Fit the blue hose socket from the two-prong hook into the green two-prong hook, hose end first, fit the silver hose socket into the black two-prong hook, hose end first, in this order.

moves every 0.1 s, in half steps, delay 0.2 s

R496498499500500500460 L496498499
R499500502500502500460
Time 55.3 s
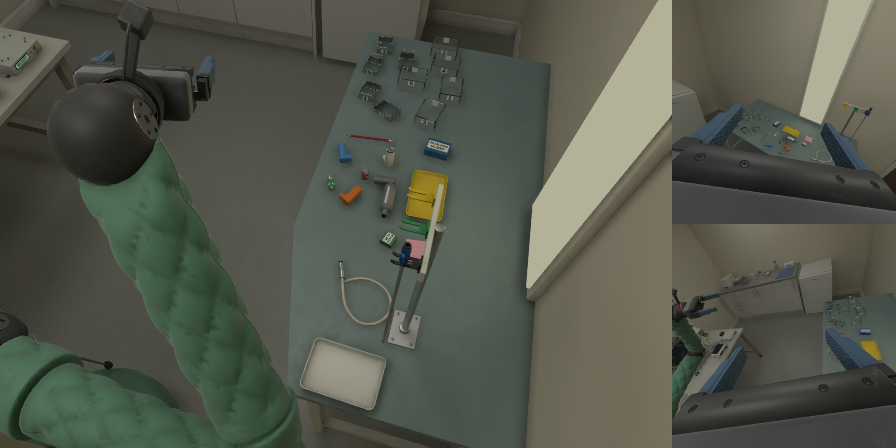C558 R447601373492539592599510504110e483680255 L364618474596516522520510403110e232703485

R506506507497506501460
R515518517493512501460
R524530525490520503460
R535540531490526503467 L494496498
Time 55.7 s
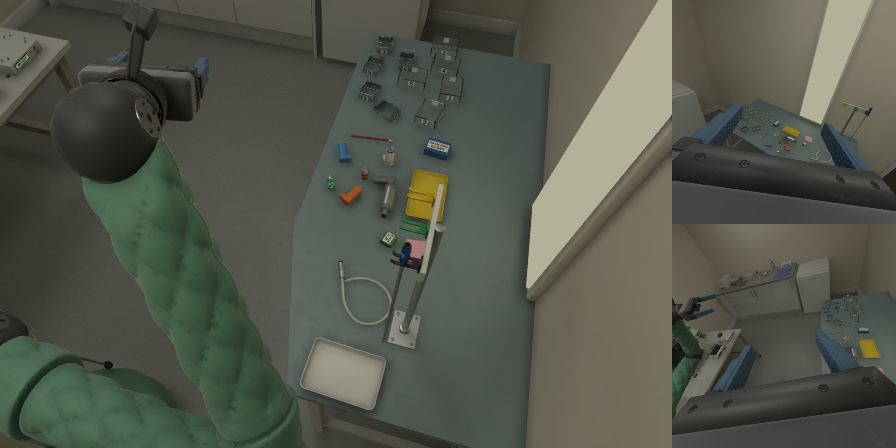C558 R449603375495540592599511501074e483680255 L364618474596516522520510403110e232703485

R542548534490530503500
R550556535488534502500
R553558530488536502500
R553558524488536502500
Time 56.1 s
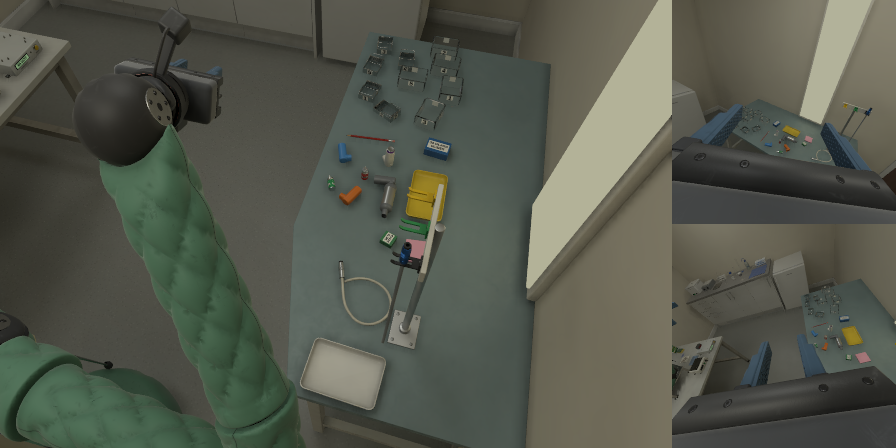C558 R458613382512547587597512480037e482678255 L364618474596516522520510403110e232703485

R555560518489536500500
R556562510492536499500
R556562505493536497500
R558564500493536495500
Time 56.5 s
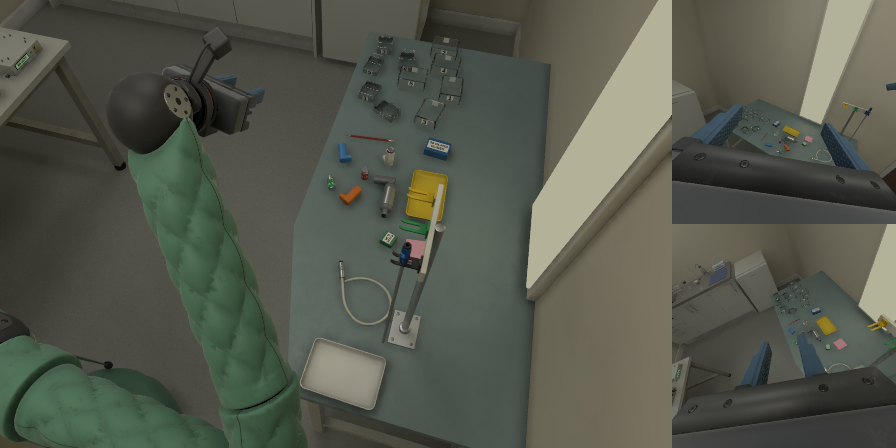C558 R470627388534554577588510454037e482677255 L364618474596516522520510403110e232703485

R559564492495536496500
R562566486496536494500e517592554
R560564479497536492500
R558564469497538490500
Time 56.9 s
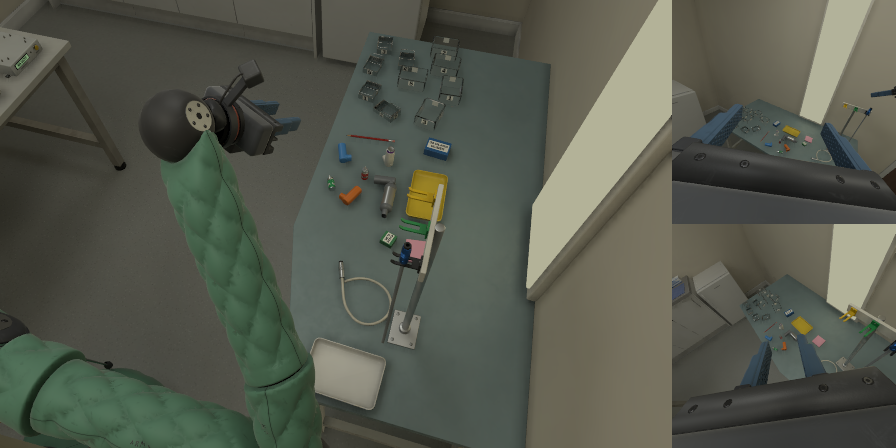C558 R486643388556556561571505429037e487696267 L365618474596516522520510403110e232703485

R559564461498538488500
R557564456499536487500
R558564448502534486500
R554560442502534484500
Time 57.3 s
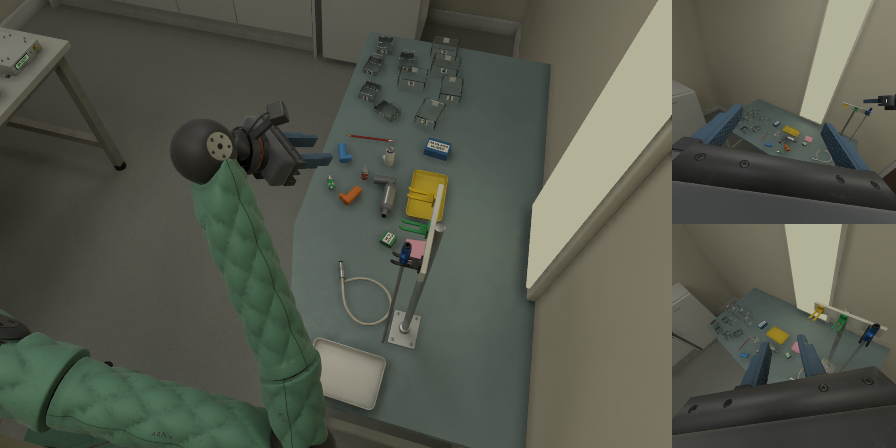C558 R498656382573552545552501415037e487713273 L364618474596516522520510403110e232702485

R550562436503532482500
R540552438502528484500
R526534452503518488500
R514520465502512490500
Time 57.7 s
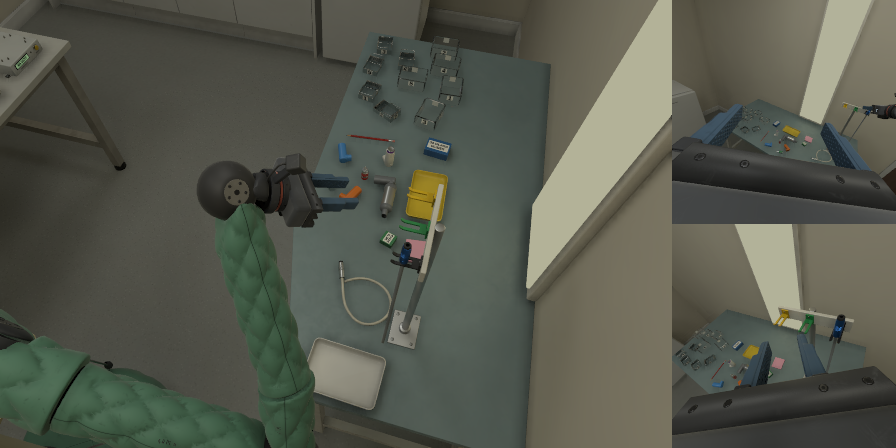C558 R511671368588541526529498404037e478741271 L364618474596516522520510403110e232703485

R513520467501512492500
R513520467501512492500e482512458
R512518470503510493500e485486436
R509512473502508494500e490470433
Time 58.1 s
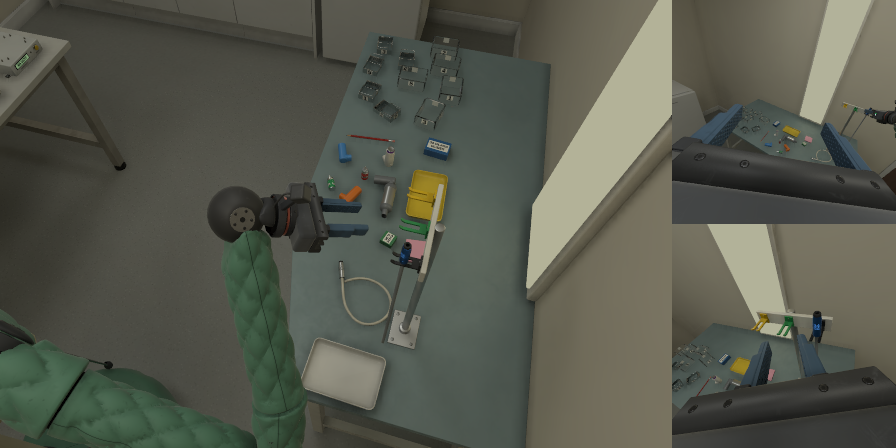C558 R514676362591536519521498402037e474748268 L364618474596516522520510403110e232703485

R505508478502506494500e492462439
R504510480500504496500e492460441
R503510482500504496500e493454443
R504508480502506494500e492450441
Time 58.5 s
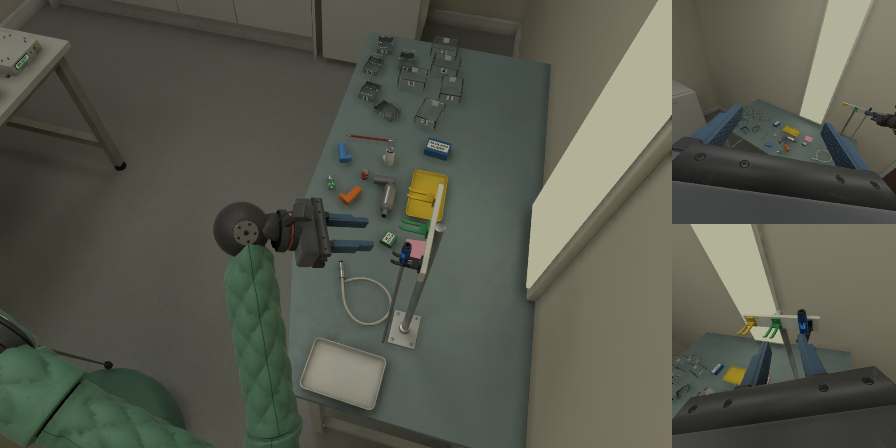C558 R517679357594531515516499401037e470745255 L364618473596516522520510403110e232703485

R504508480e492446445
R502506484501504496500e494448450
R500506483501504496500e495446455
R500506485501504496500e494446457
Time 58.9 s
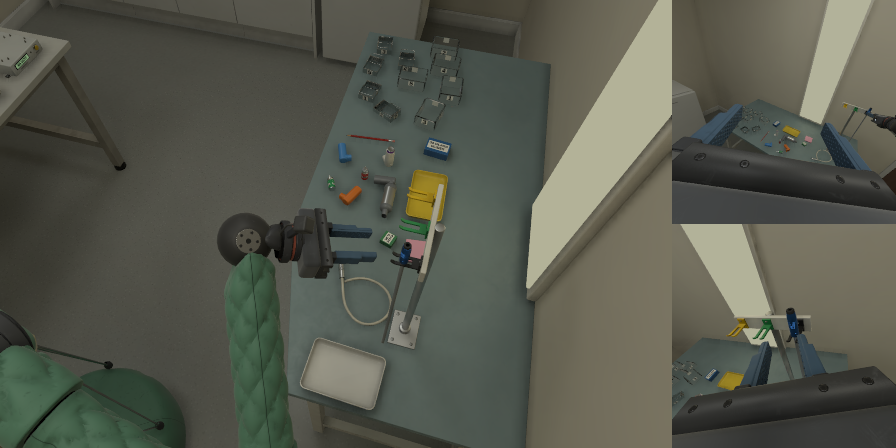C558 R518682352596527511512500401037e467733239 L364618474596516522520510403110e232703485

R499502491e498464478
Re503484497
hold
hold
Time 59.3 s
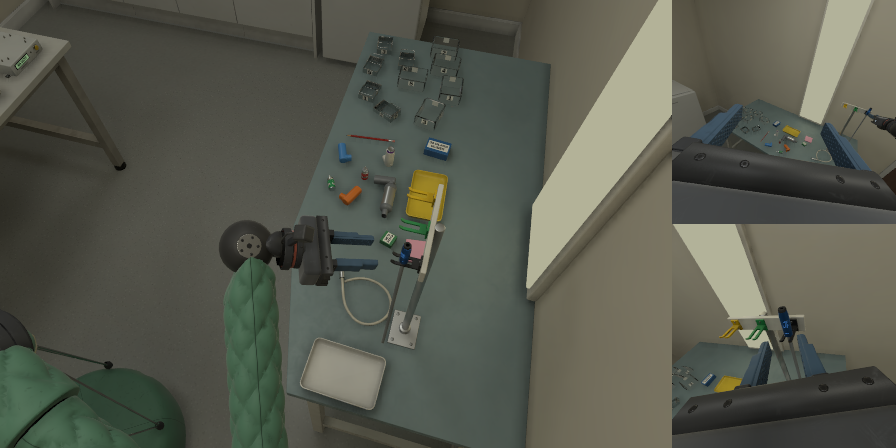C558 R519684351596526510510500401037e466727233 L364618474596516522520510403110e232703485

hold
hold
R495494496
R493492495
hold
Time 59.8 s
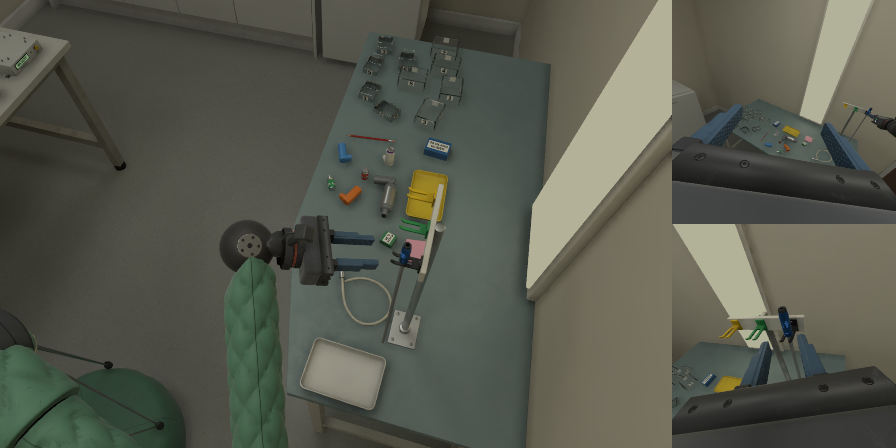C558 R519684351596526510510500401037e466727233 L364618474596516522520510403110e232703485

hold
R496496499
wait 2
R503492497
R514488497
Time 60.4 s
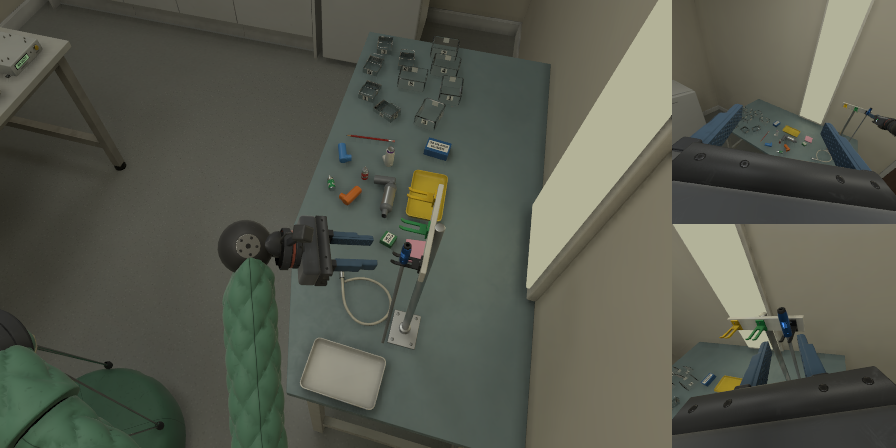C558 R519683350596526510510500401037e466727233 L364618474596516522520510403110e232703485

R529486499499498497500
R541484499
R546490499
R545498501e507486503
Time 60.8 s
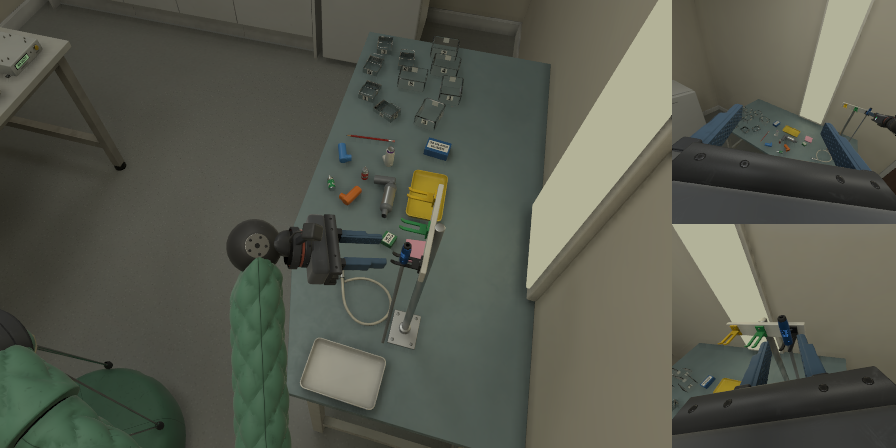C558 R524682350596525510511500401037e466727233 L364618474596516522520510403110e232703485

R536502502e506484500
R525502502e506486500
R515500500e506488502
R507498499
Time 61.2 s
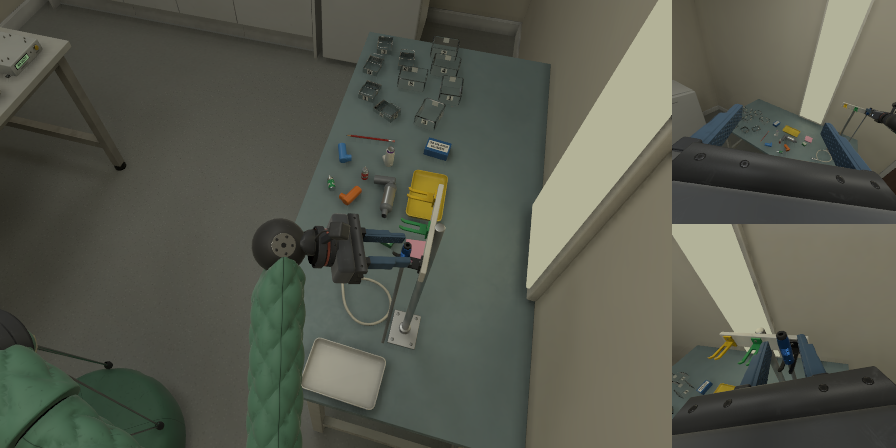C558 R533682351596525511511500401037e467726234 L364618474596516522520510403110e232703485

R503498499
R498498499
R496496499
hold
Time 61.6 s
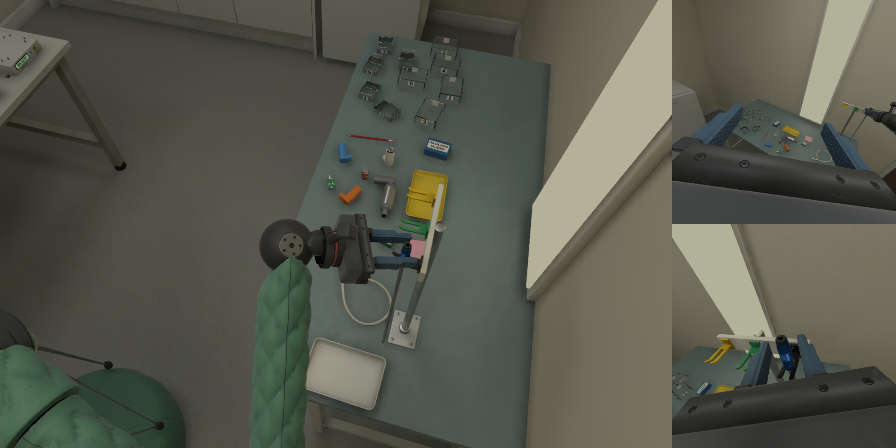C558 R535682351596525511511500401037e467725233 L364618474596516522520510403110e232703485

R496496499501500498463
hold
hold
hold
hold
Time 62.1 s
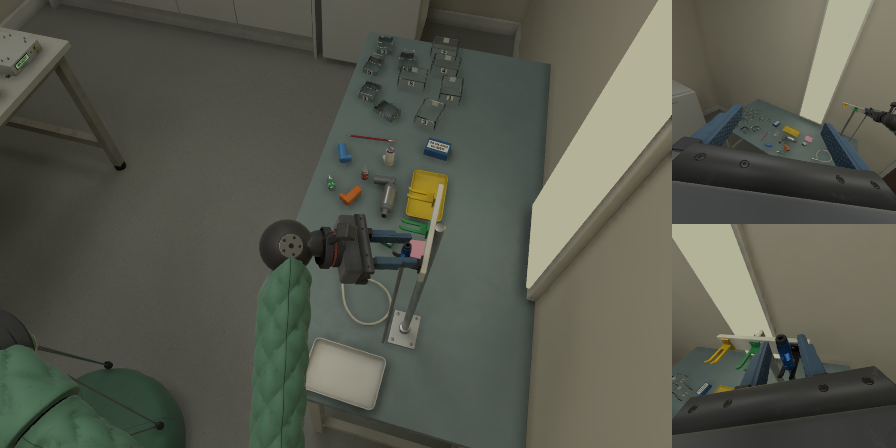C558 R535682351596524511511500401029e467725233 L364618474596516522520510403110e232703485

hold
R496494499
R496490499
R496488500
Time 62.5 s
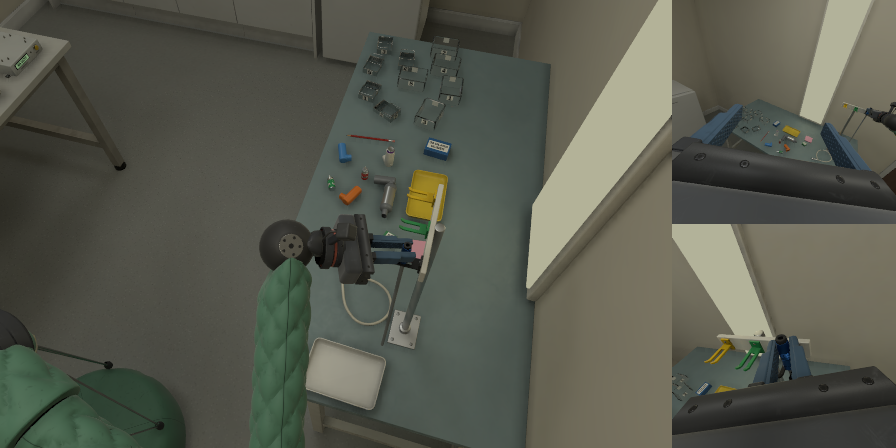C558 R535682351596524511511500401016e467725233 L364618474596516522520510403110e232703485

R488484502
R480482503
R465484505499500502500
R454490512
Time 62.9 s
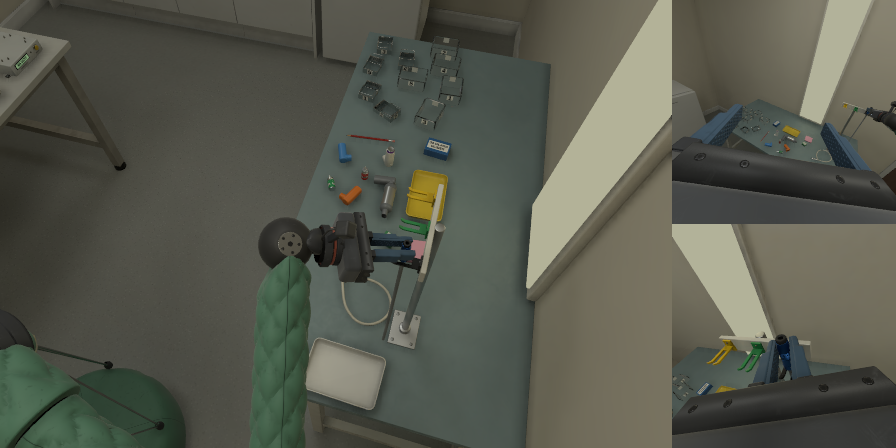C558 R535681351596524511511500401016e467725234 L364618474596516522520510403110e232703485

R456494519
R465496529e521464517
R484496541e528450526
R500496554e534444533
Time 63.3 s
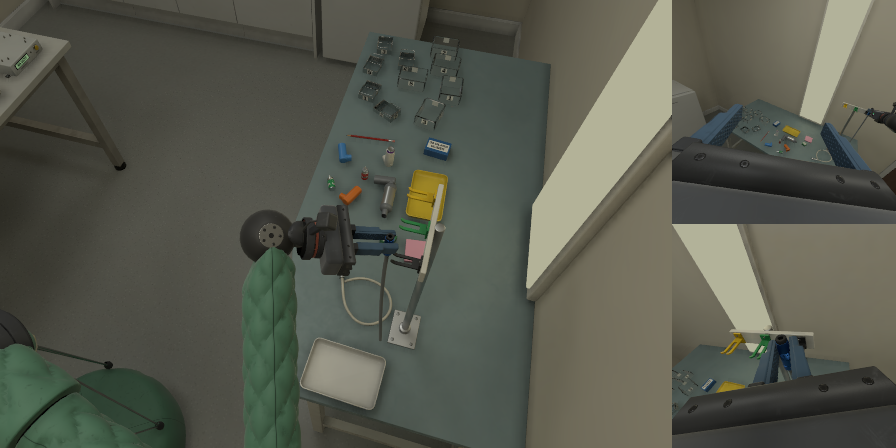C558 R526679355596525511511499401016e470721237 L364618474596516522520510403110e232703485

R511496558
R514496555
R511496543
R504494527
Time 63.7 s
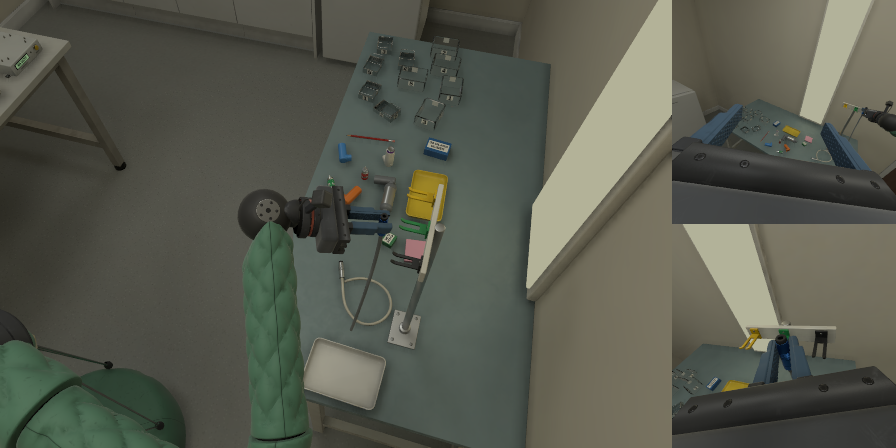C558 R526679365596525510511499401016e475712242 L364618474596516522520510403110e232703485

R502494512
hold
R496496499
hold
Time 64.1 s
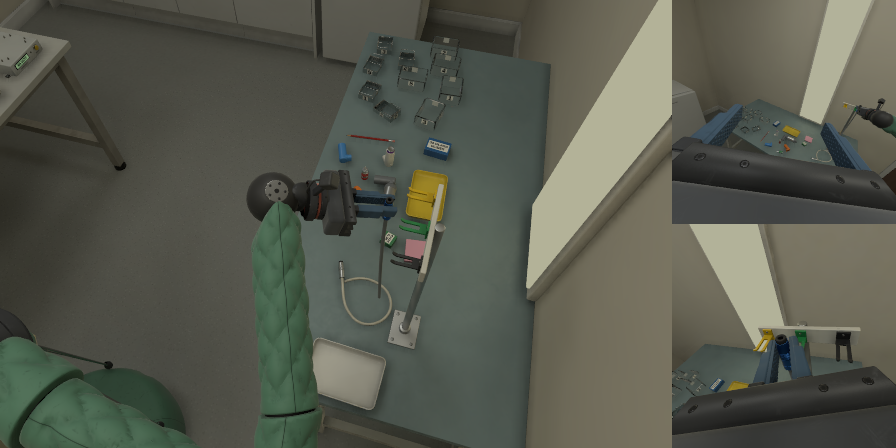C558 R529679372596525510511499401016e478707247 L364618474596516522520510403110e232703485

hold
hold
R501496496502500501500
R507496494
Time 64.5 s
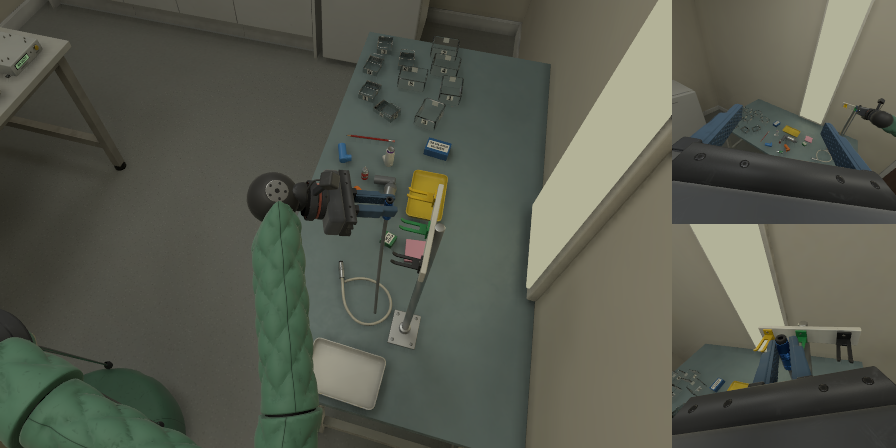C558 R529679372596525511511499401016e478706247 L364618474596516522520510403110e231703485

R512496492
R519498490
R523498490
R525498491
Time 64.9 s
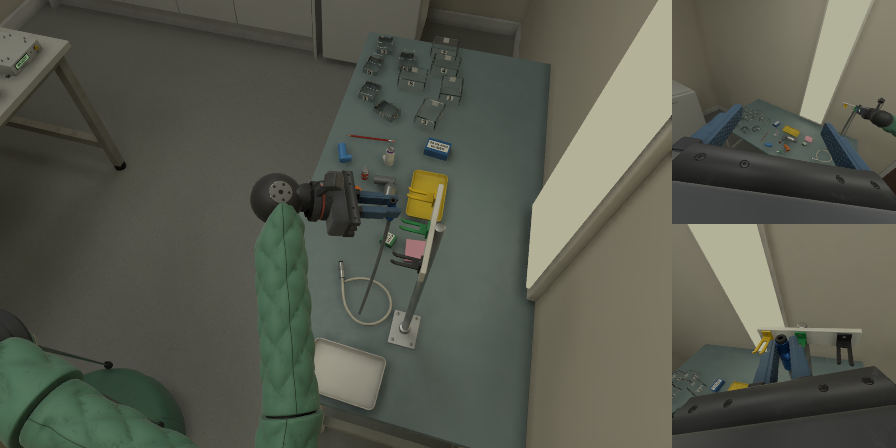C558 R531679372596526511511500401016e478707247 L364618474596516522520510403110e232703485

R523496492
R521498491
R518500492
R513504494e502490501
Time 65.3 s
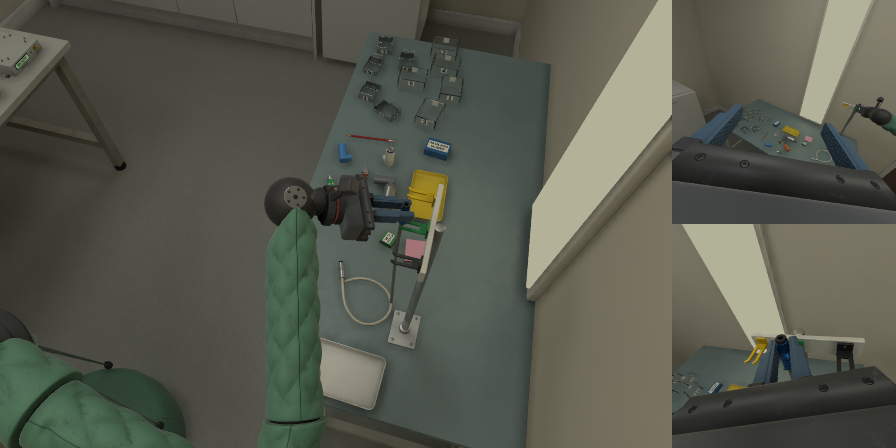C558 R537680370596526511511500401016e477709246 L364618474596516522520510403110e232703485

R506506496
R501506496
R499502497
R496500499
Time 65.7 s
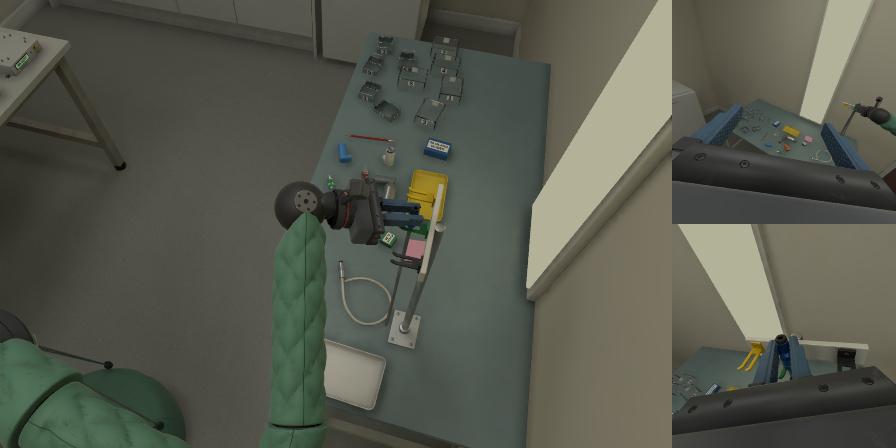C558 R540682369596526511511500401016e477710244 L364618474596516522520510403110e232703485

hold
R496498499
hold
hold
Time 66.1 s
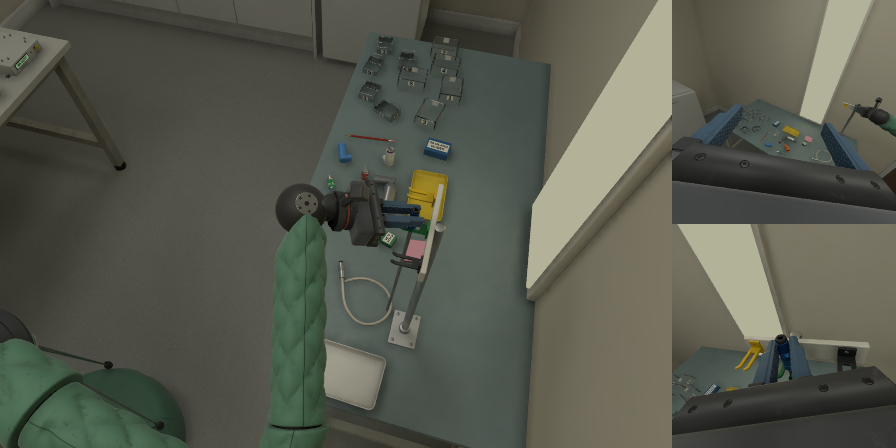C558 R540682369596525511511500401016e476710244 L364618474596516522520510403110e232703485

hold
R496498499500500500521
hold
hold
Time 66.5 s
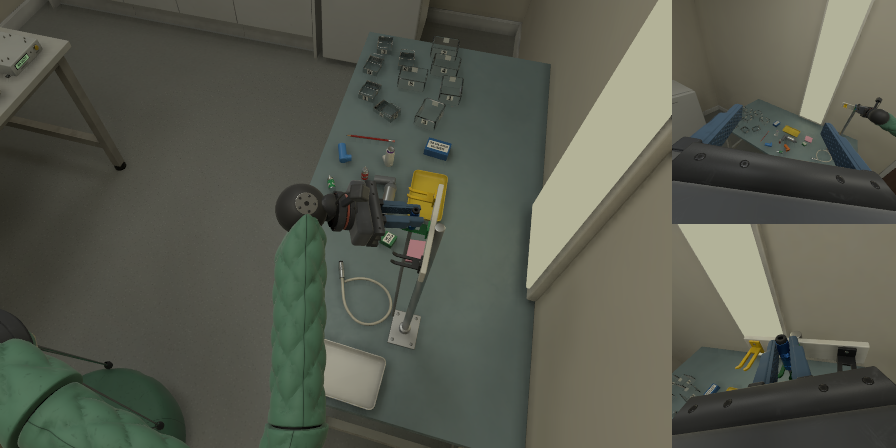C558 R540682369596525511511500401016e476710244 L364618474596516522520510403110e232703485

hold
hold
hold
hold
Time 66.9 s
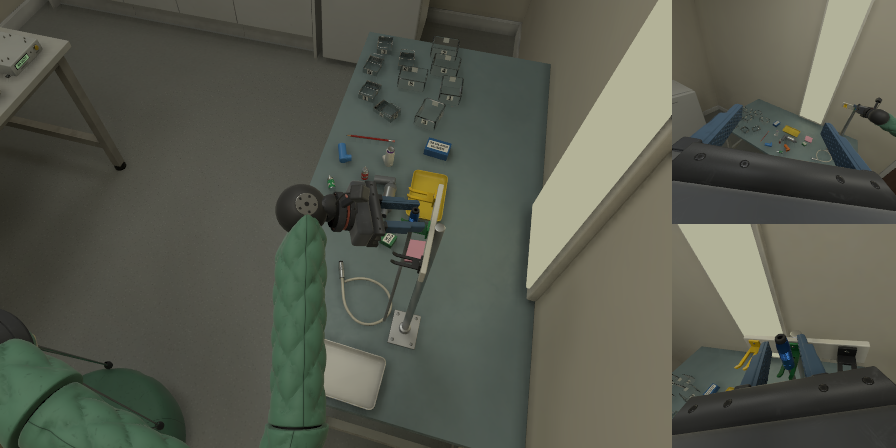C558 R540683369596525511511500401037e476710244 L364618474596516522520510403110e232703485

R492494499
R484494498
R468492498
R451490498
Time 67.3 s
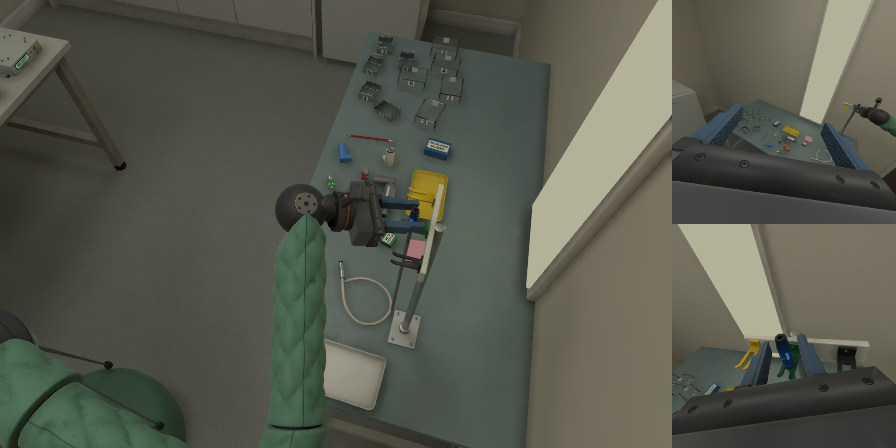C558 R540683369596525511511500401037e476710244 L364618474596516522520510403110e232703485

R432494496
R423504493499498502500
R422518490496496505500e496502490
R426528492493490508500
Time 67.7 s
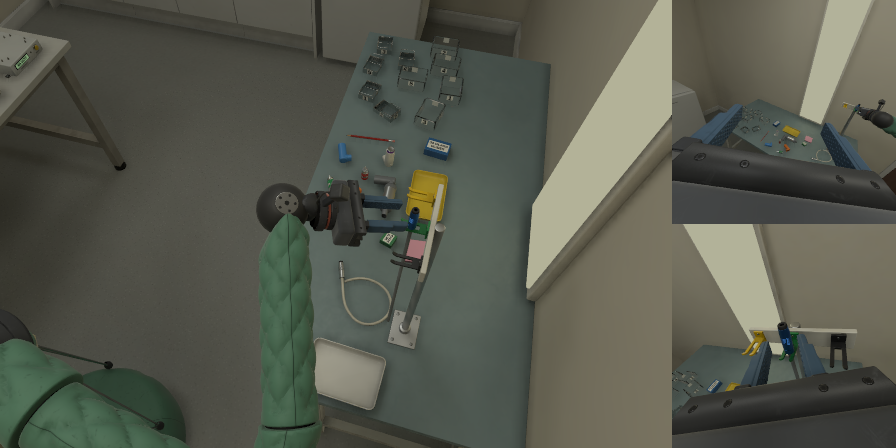C558 R530682369596525511511500401037e476711244 L364618474596516522520510403110e232703485

R438540499487482510500
R451548508485476511500
R461556521485472509500
R474564528486470507500e486512481
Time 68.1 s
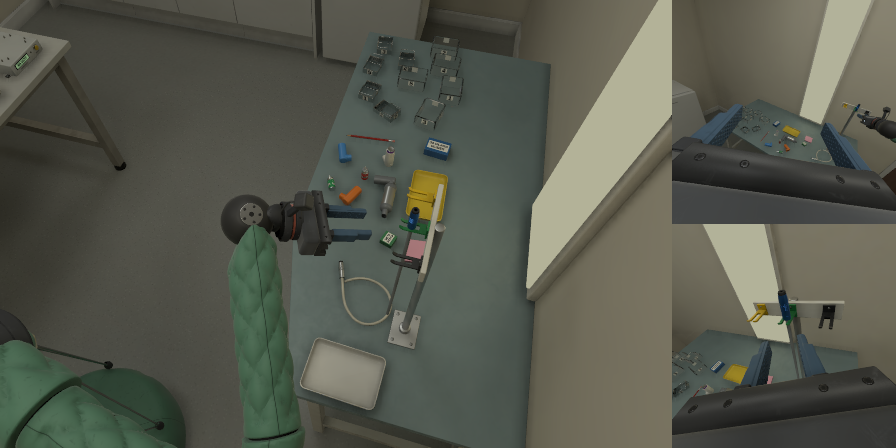C558 R515688367594531517519495402037e473715240 L364618474596516522520510403110e232703485

R482570538488466502500e484512476
R491570544490464498500e485512479
R500568548493464495500e487512480
R507566548496464490500e488506487
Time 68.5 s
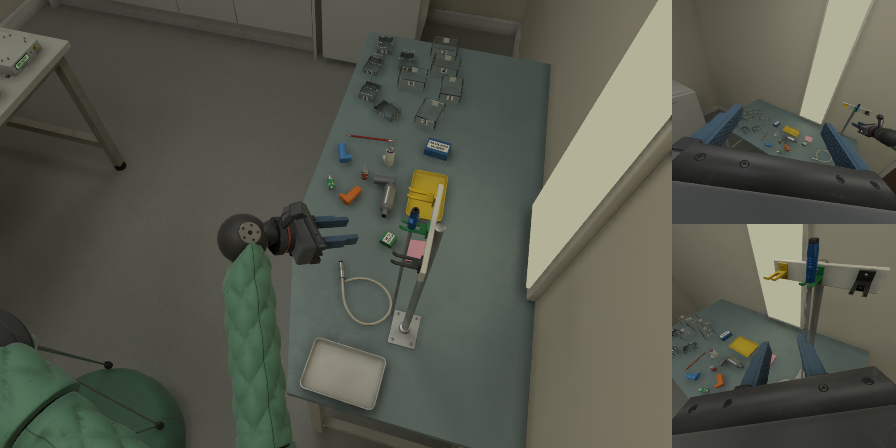C558 R510703374586537534541487410037e469720235 L364618474596516522520510403110e232703485

R510566549495464485500e489516489
R512558546497468486500e492528499
R508542533498476488500e496522505
R507526520499484491500e494536510
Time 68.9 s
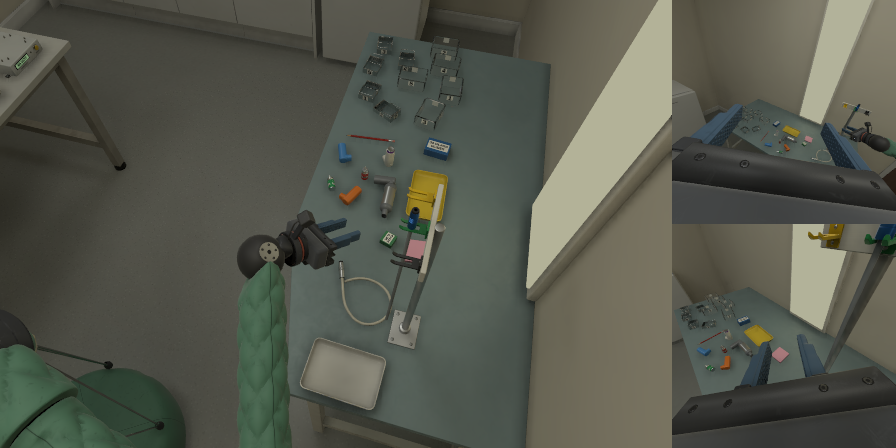C558 R511720386576533556564478426037e465726231 L364618474596516522520510403110e232703485

R505518515499488493500e488564519
R504520517499490493500e486578524
R503520519499488493500e486566524
R507534525496484490500e482574529
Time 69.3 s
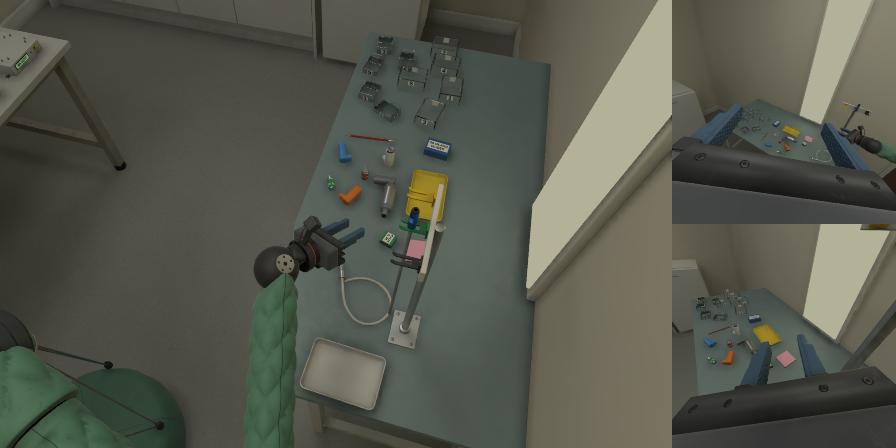C558 R513726390572530563570473434037e462734232 L364618474596516522520510403110e232703485

R511554537492478484500e479580535
R513572548489476480500e485570542
R516580552482476480500e493556545
R514580546476480486500e503538546
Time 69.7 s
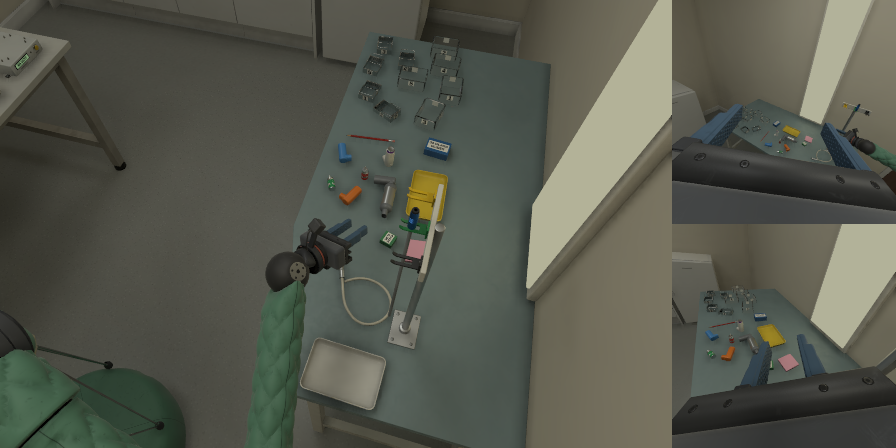C558 R515735397566527570574464444037e457751237 L364618474596516522520510403110e232703485

R511582541471484491500e526496538
R507574535467490495500e554446532
R502570527465494501500e566422533
R501564520463496507500e567416538
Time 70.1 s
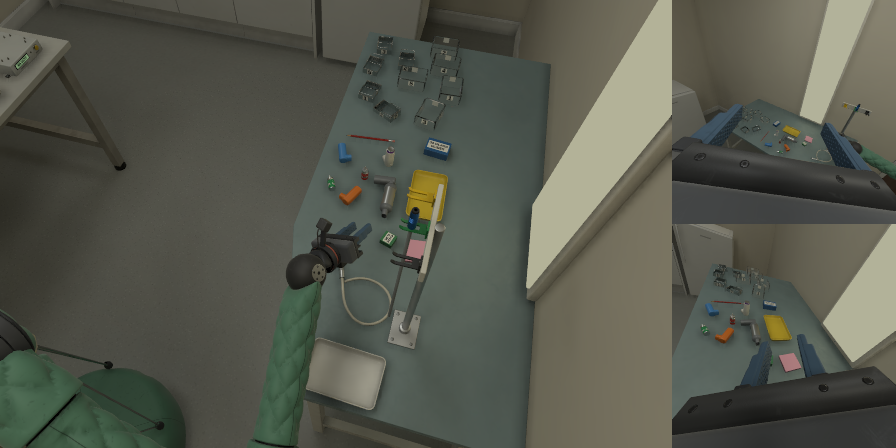C558 R519754408558532575577448463037e458759245 L364618474596516522520510403110e232703485

R498558516463498511500e564416545
R496550511464500514500
R493548506464502514500e553430556
R490542503466502514500e543446558
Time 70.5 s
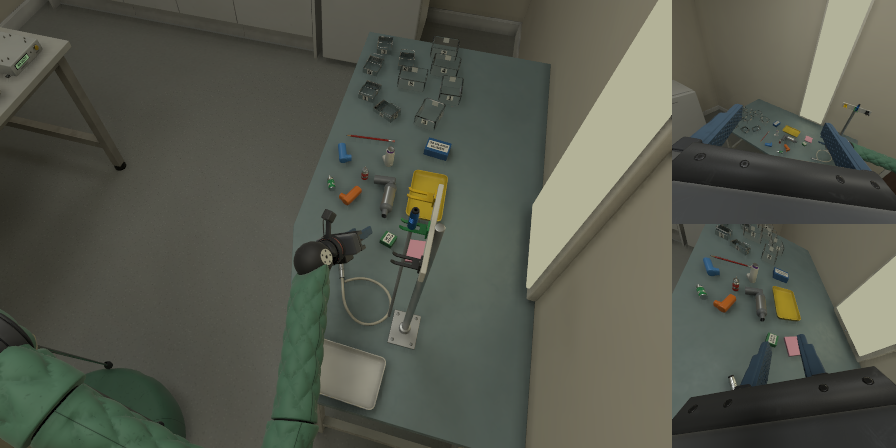C558 R519769413554553565580443480037e470742252 L364618474596516522520510403110e232703485

R489540500465502516500
R487536499465502518500
R484536498467502519500
R484532498468502520500
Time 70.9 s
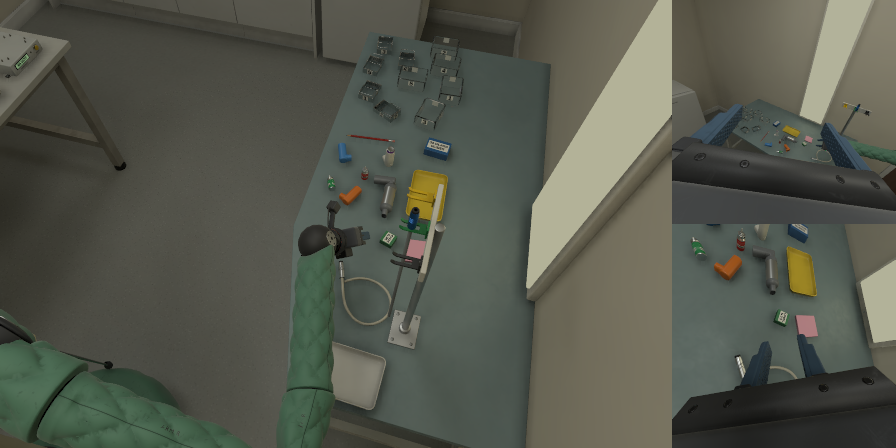C558 R518779414549573548585448493037e479730262 L364618474596516522520510403110e232702485

R483530495468502520500
R481528494468502520500
R480526496468502520500
R479526494468504520500
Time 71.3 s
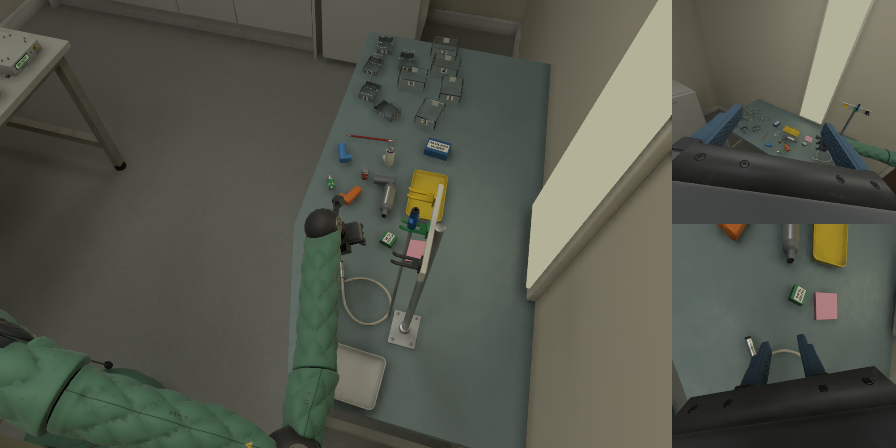C558 R515788414537589526592461503037e480736273 L364618474596516522520510403110e232702485

R480526492468504520500
R480522492470504520500
R478520489469504522500
R478520489470504520500
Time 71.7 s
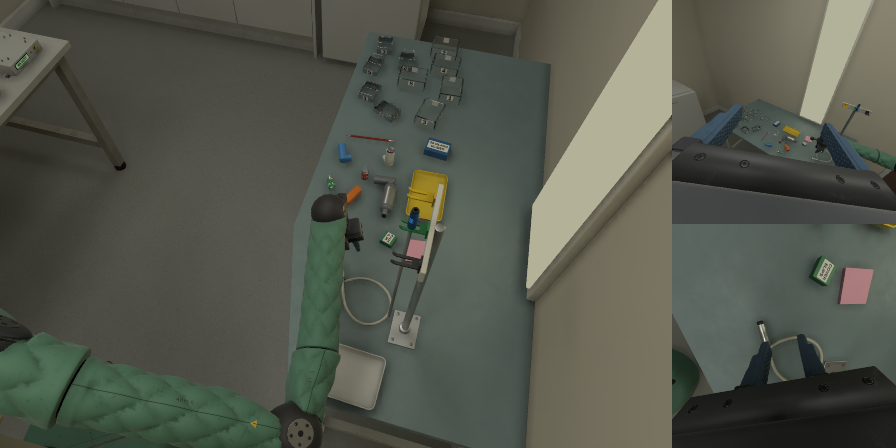C558 R511795413523597504597476509037e480744285 L364618474596516522520510403110e232702485

R480516492475504520500
R481512493478502517500e499510551
R485506494485500511500e503498540
R493498495491500505500e502498527
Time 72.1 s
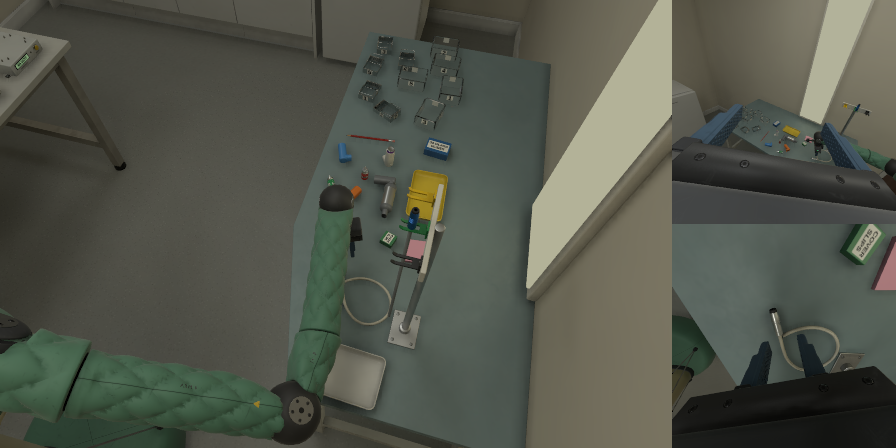C558 R507800411508598482599494509037e479749296 L364618474596516522520510403110e232702485

hold
hold
hold
hold
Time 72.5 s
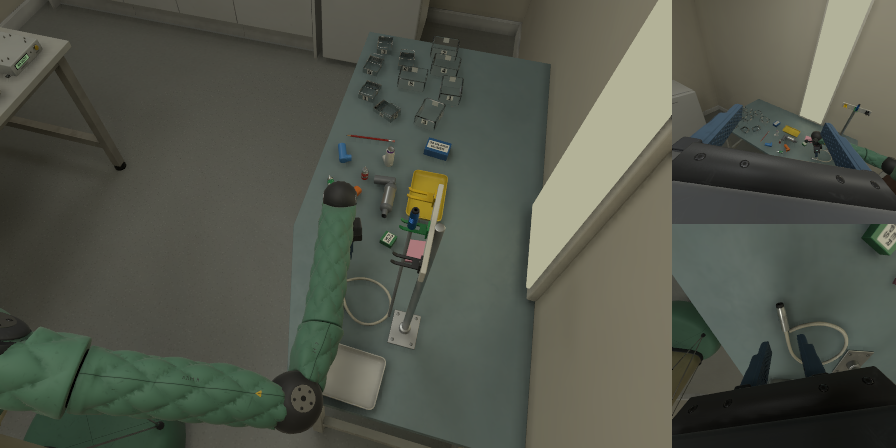C558 R506801411502597474600500510037e480747300 L364618474596516522520510403110e232702485

R496498499
hold
R498498499
hold
hold
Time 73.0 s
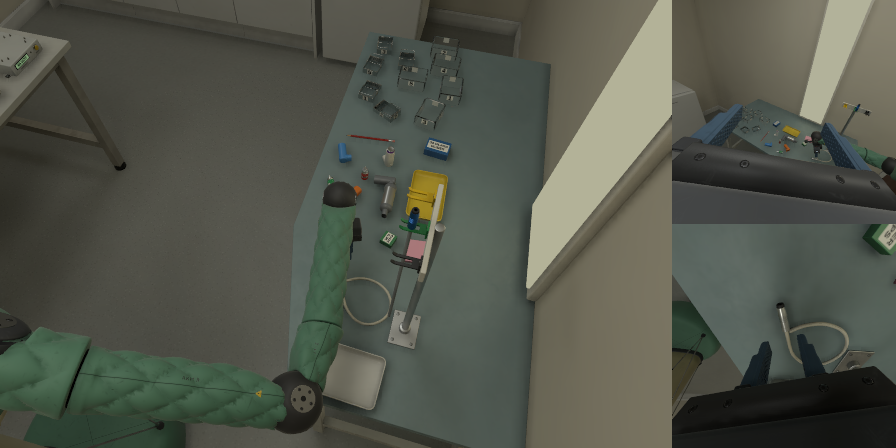C558 R506801411502597474600500509037e480747300 L364618474596516522520510403110e232702485

hold
R499506502500502500494e497506518
R499518508e499502523
R499534513501504498500e500502528
R498546514501504498500
R499550508
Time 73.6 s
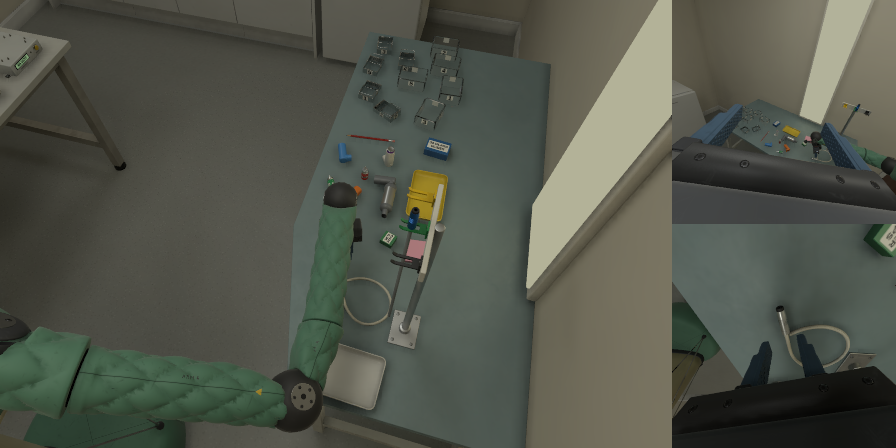C558 R506804412502597474600500508031e480746302 L364618474596516522520510403110e232702485

R498548499500502500500
R499538493
R497530492
R499518493
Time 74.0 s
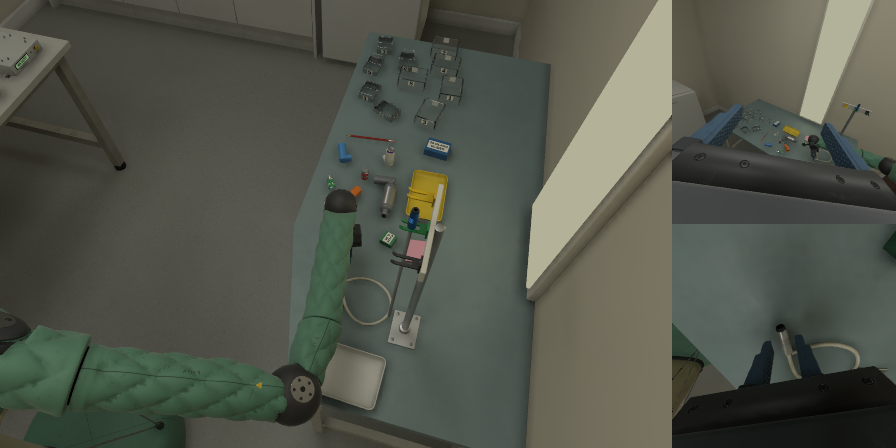C558 R506815413502597474600500506031e479749304 L364618474596516522520510403110e232702485

R498508495
hold
hold
R498496499
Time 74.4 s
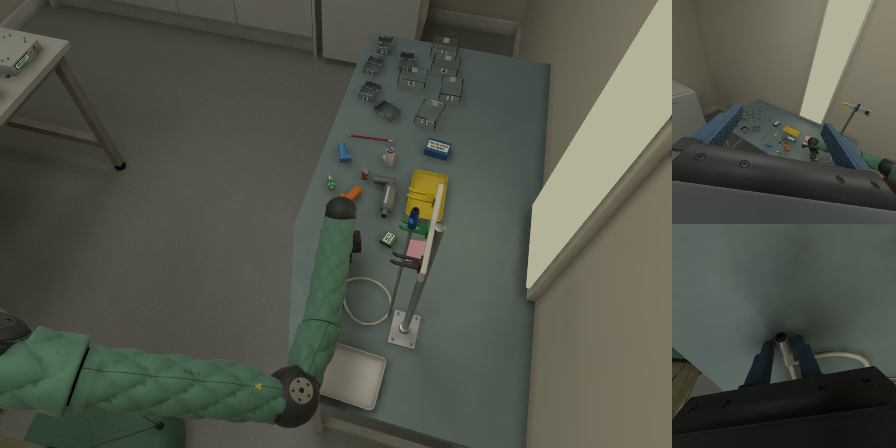C558 R506820412501597474600500506031e478751303 L364618474596516522520510403110e232702485

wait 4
R498494499
hold
hold
hold
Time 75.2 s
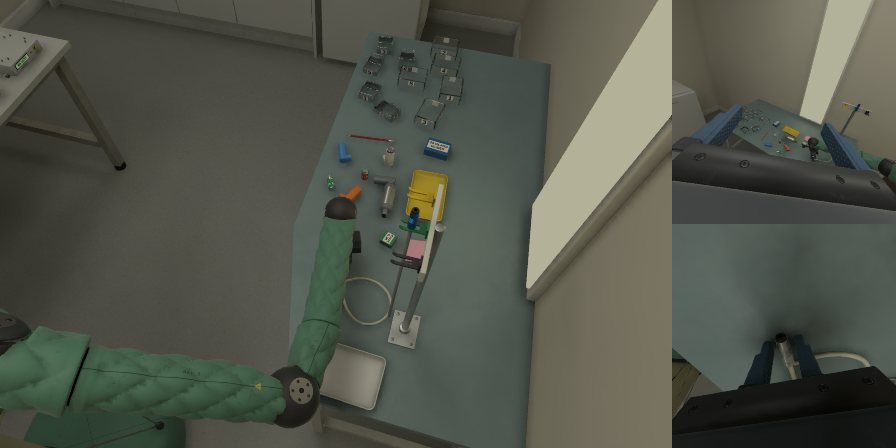C558 R506820412501597474600500506031e478750303 L364618474596516522520510403110e232702485

R498496499500500500469
hold
hold
hold
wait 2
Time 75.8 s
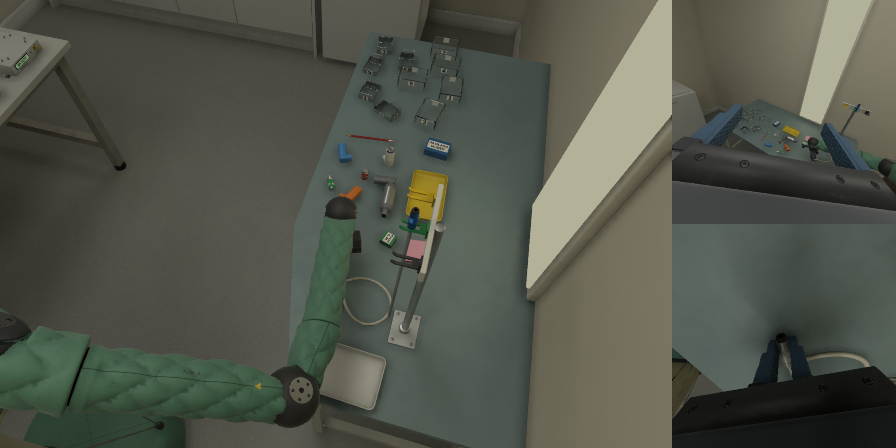C558 R506820412501597474600500506016e478751303 L364618474596516522520510403110e232702485

R499492497
R499488497
R498478499503502499500
R498464499503504497500
R498448499507506494500
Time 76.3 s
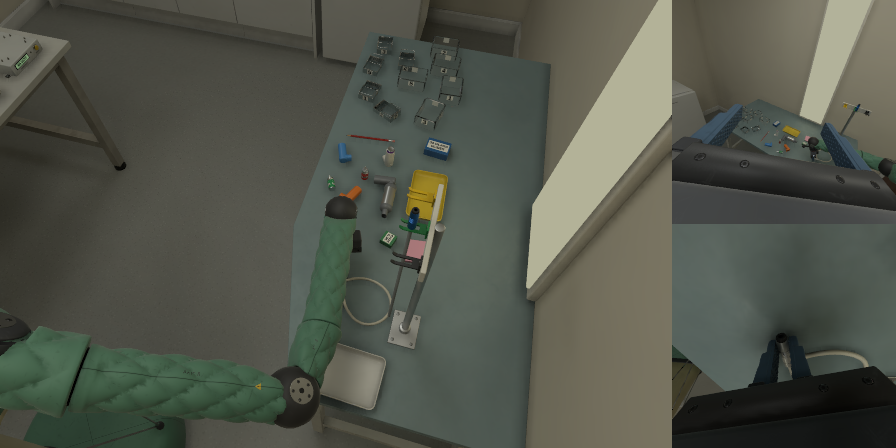C558 R506819412501597474600500506016e478750303 L364618474596516522520510403110e232702485

R500432500511510489500
R501422498512516486500
R501416498516520483500
R503412499519520480500e508478475
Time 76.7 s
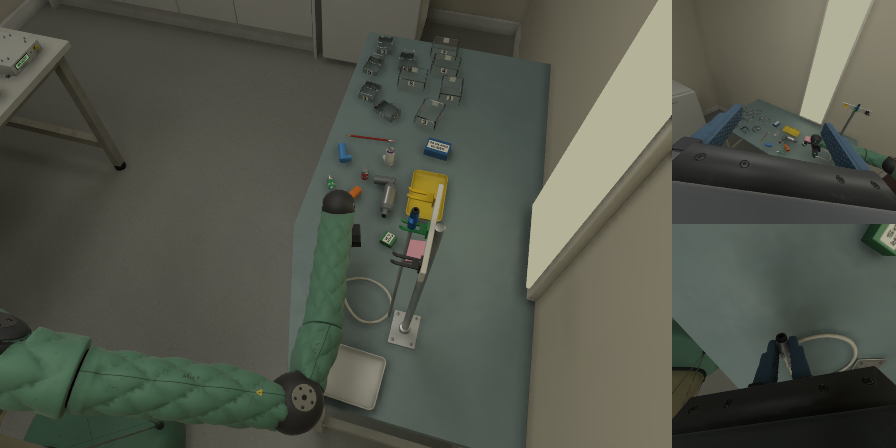C558 R507805413507598481600492498016e481744298 L364618474596516522520510403110e232702485

R501412496521520480500e506478474
R502412494521522480500
R503410493519522480500
R501410492520522478500
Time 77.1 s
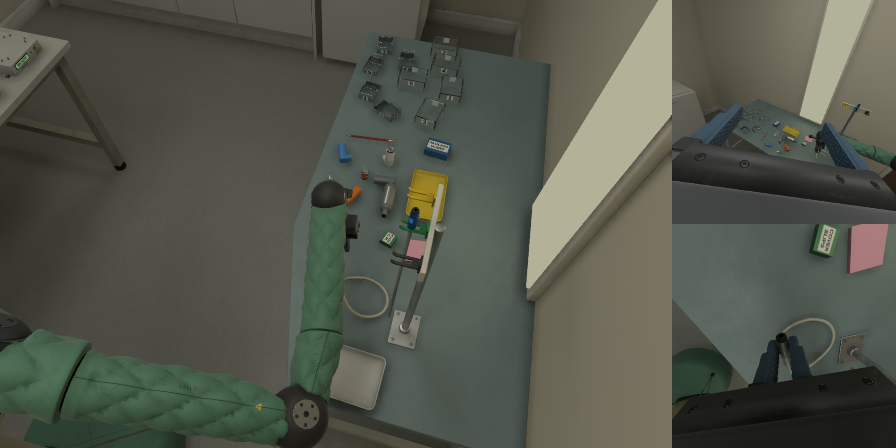C558 R507789412518598493596481482016e483738291 L364618474596516522520510403110e232702485

R500410489520522478500
R502412486519522480500
R502410484521522480500
R503412482521522480500
